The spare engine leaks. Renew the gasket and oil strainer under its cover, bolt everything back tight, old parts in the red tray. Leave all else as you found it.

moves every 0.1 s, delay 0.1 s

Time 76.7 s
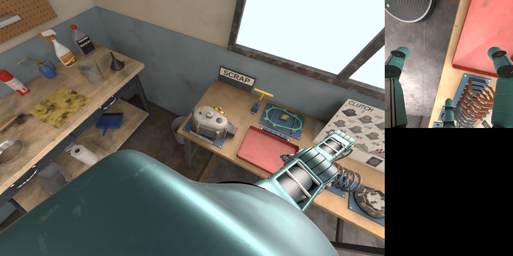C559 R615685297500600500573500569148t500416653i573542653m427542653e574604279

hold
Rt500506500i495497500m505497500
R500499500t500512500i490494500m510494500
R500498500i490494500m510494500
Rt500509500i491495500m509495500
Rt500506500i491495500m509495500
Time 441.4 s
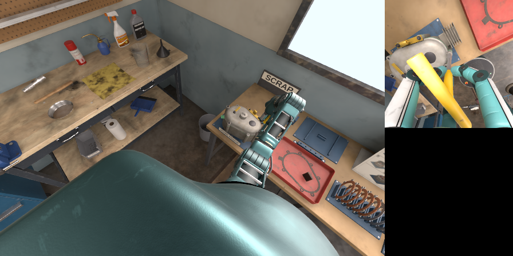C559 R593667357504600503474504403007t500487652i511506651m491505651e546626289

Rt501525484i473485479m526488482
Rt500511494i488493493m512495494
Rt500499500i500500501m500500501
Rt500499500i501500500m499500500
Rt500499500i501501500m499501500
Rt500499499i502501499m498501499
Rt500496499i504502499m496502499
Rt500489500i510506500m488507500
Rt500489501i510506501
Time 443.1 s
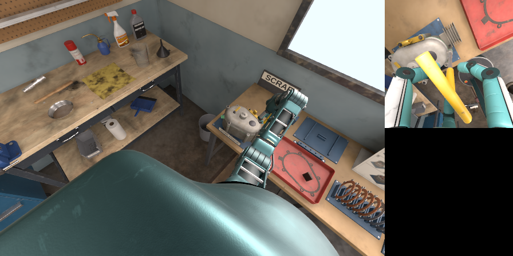C559 R593663358502600501474502403037t500473653i524514652m477513652e547623291

R500468500
R499468500t500502500i499499500m500500501
R497475505500493500500t500505500i496498500m503498501
R493485511500485500500t500505500
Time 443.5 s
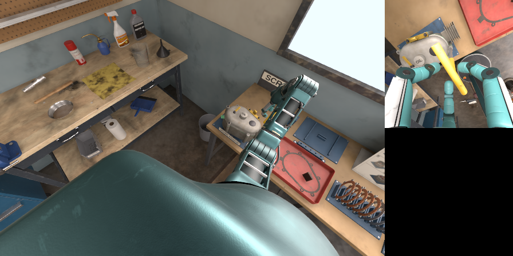C559 R593650359501600500474500403037t500473653i524514652m477513652e550618294

R490496516500481500500t500505500i496498500m505497500
R489505517500480500500t500505500i496498500m505497500
R492511515500480500500t500505500i496498500m505497500
R497512511500480500500t500505500i496498500m505497500
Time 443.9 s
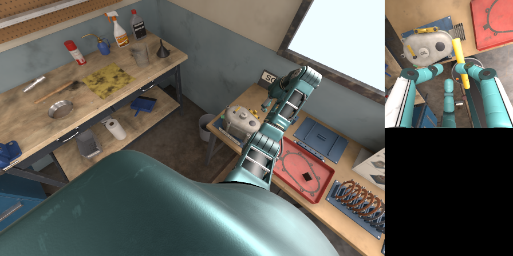C559 R589647364501600500498500400026t500480653i519511652m481511653e551613298

R504509507500480500500t500505500i496498500m505497500
R509506504500480501500t500505500i496498500m505497499
R515502503500481501500t500505500i496498500m505497499
R520501502500482500500t500505500i496497500m505497500
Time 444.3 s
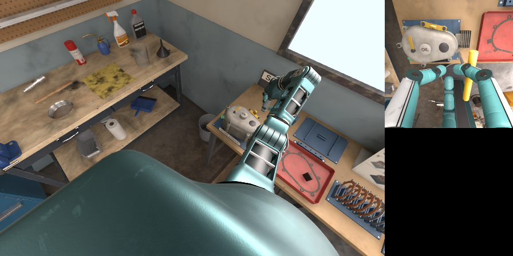C559 R590651368501600500527500404014t500486653i515509652m487508653e554607300

R526500496501487500500t500505500i496497500m504497500
R529500488t500505500i496497500m504498500
R526500476t500505500i496498500m505497500
R519500464t500504500i496498500
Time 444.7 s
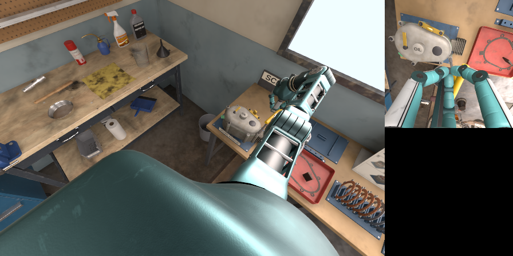C559 R600651366500600500545500410003t500492653i510506652m492505653e563592301

R505501460i495497500
R490500462i498499499m503498498
R474501470t500507497i494497497m508496496
R462501482t500506497i495497497m507496496
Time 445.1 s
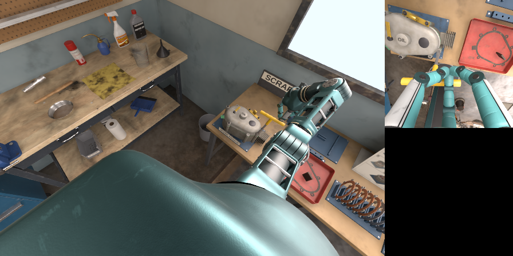C559 R602651352500600501544501410000t500493654i508505654m493504654e562608292

R456501499t500506497m508496496
R459500517i495497497
R472501531
R488500541
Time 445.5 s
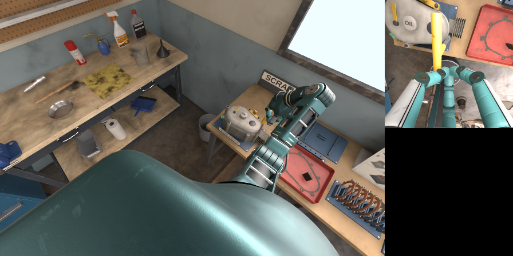C559 R587651350500600501544500410000t500493654i508504653m493504654e553620290

R505500540m507496496
R521500533t500505497
R530500522
R536499507m506496496
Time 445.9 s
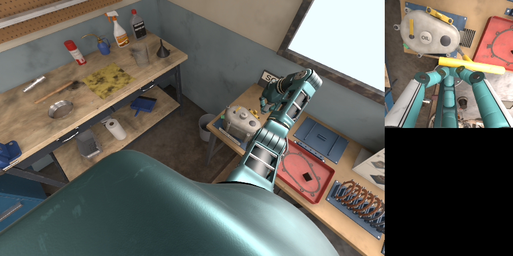C559 R587652365500600500544500410000t500493654i507504653m493504654e555608299

R538499495t500505497
R533500479
R525500467
R509502461m506497497
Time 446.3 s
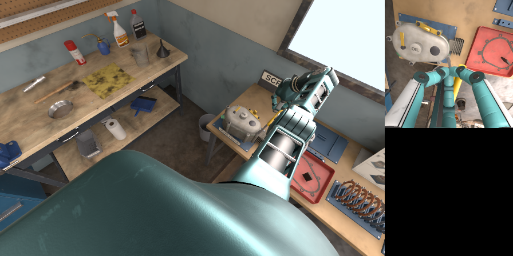C559 R602651364500600500544500410000t500493653i507504653m493504653e564593300

R493501462
R478501468t500504498
R465501478m505497497
R458501493
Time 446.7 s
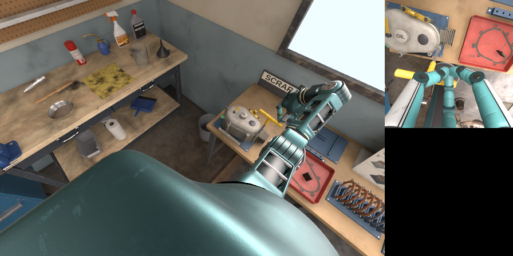C559 R601651349500600501544501410000t500493653i507504653m493504653e561611290

R458501511t500504497
R468500527
R482500539
R500500542
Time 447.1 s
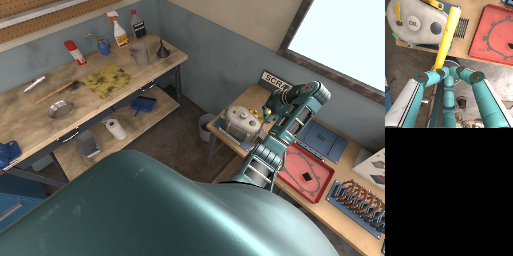C559 R585652352500600501544500410000t500493653i507504653m493504653e552620291

R517500536
R528500526t500504498
R534500512
R535500500
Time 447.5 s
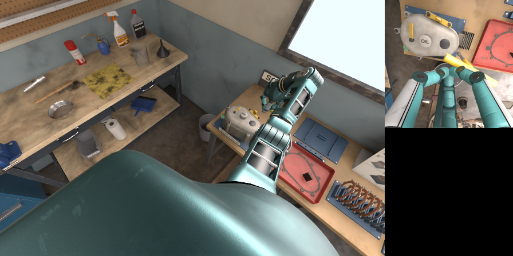C559 R590652367500600500544500410000t500492652i507504652m493504653e556604300

R533500487
R529499473
R517501464
R502501463m504497497
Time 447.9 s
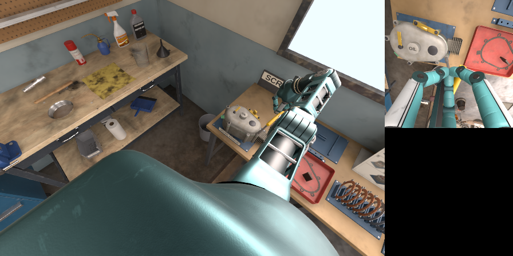C559 R603652362500600500544500410000t500492652i507504652m493504653e564594299

R488501465
R473500472
R462501483
R457501501
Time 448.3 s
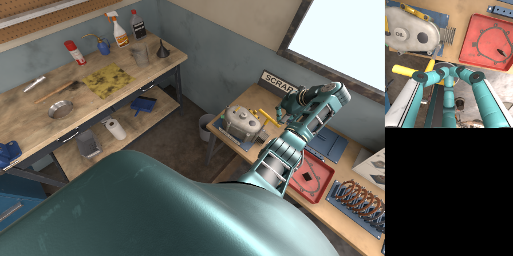C559 R599652348500600501544501410000t500492652i507504652m493504653e560613290

R460501517
R473500533t500503498
R489500541
R507500540
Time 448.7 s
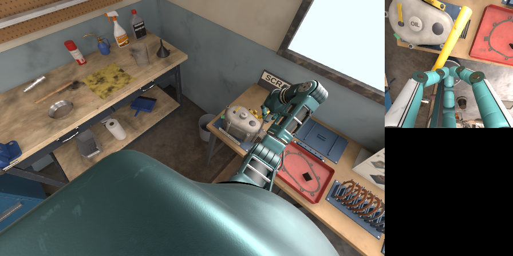C559 R585652354500600500544500410000t500492652i507504652m493504653e552619292

R522500534
R531499520
R534499507
R534500495
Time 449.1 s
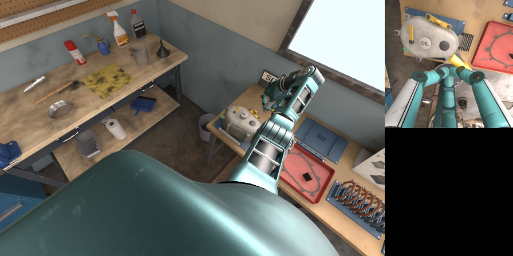C559 R591652367500600500544500410000t500492652i507504652m493504653e557602301

R532499481t500504498
R526500469
R512501464
R498501464
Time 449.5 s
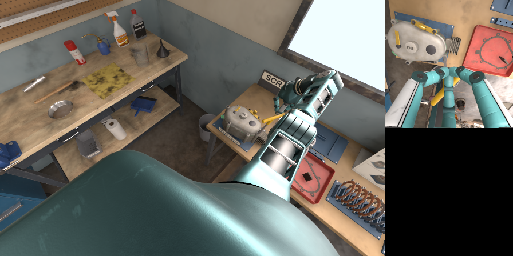C559 R604652361500600500544500410000t500492652i507504652m493504653e565596298

R483501468
R469501475
R460500488
R457500505
